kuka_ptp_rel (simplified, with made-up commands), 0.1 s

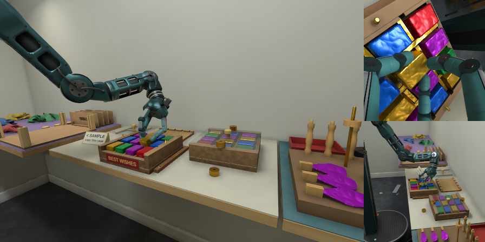R joints 28 30 72 -38 -99 -163, 367 -268 83, -63 4 -77, -33 89 32, 28, tips 0 -27 152, 11 6 147, -24 14 152. Torso joints 708. Base. Camera -111 -645 261, 88 42 -21, 42 -91 -4

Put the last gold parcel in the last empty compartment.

GRIP(26.5)
SET_thumb({thumb_x 0.0, thumb_y -3.6, thumb_z 1.0})
SET_middle({middle_x -4.6, middle_y 2.5, middle_z 1.5})
